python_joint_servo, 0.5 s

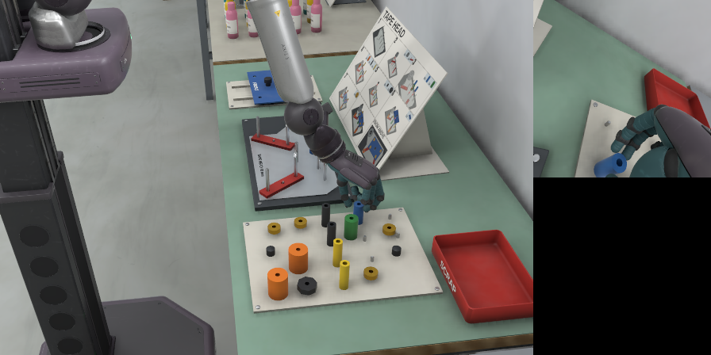R joints 4 77 -18 86 -23 -21 40, 603 -165 51, 0 0 -100, 95 -32 0, 23, tips 15 27 125, 24 65 126, 6 65 126, -10 41 66, -21 39 60. Torso joints 907. Base. Camera 330 -1174 845, 7 82 -57, 99 -11 -3
arm.servo_j([0.075, 1.339, -0.318, 1.506, -0.403, -0.361, 0.702])
arm.gripper.move(0.023)
arm.move_thumb(0.015, 0.027, 0.125)
arm.move_index(0.024, 0.065, 0.126)
arm.move_middle(0.006, 0.065, 0.126)
arm.move_ring(-0.010, 0.041, 0.066)
arm.move_little(-0.021, 0.039, 0.060)
torso.move(0.907)
base.move(0.000, 0.000, 0.000)

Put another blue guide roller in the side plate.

arm.servo_j([0.072, 1.374, -0.323, 1.483, -0.385, -0.371, 0.698])
arm.gripper.move(0.000)
arm.move_thumb(0.016, 0.038, 0.122)
arm.move_index(0.023, 0.058, 0.124)
arm.move_middle(0.006, 0.058, 0.124)
arm.move_ring(-0.010, 0.041, 0.064)
arm.move_little(-0.021, 0.039, 0.058)
